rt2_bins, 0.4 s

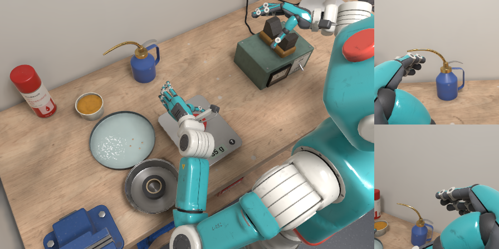R 324 -36 1250, 22 79 -57, 94 -1 35, 63, tips 10 -8 81, 14 69 82, 3 70 83, -8 70 80, -19 69 68. L 372 121 1067, 52 -66 -54, -85 -42 -31, 63, tips 10 25 70, 14 -88 70, 3 -88 71, -8 -88 68, -21 -83 54. Camera -7 374 1702, 42 -29 -86, -53 -85 2

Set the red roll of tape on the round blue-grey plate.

0 128 128 128 128 128 128 0 128 128 128 128 128 128 128 128 128 128 128 128 128 128 128 108 127 77 118 144 161 0 128 128 128 128 128 128 128 128 128 128 128 128 128 128 128
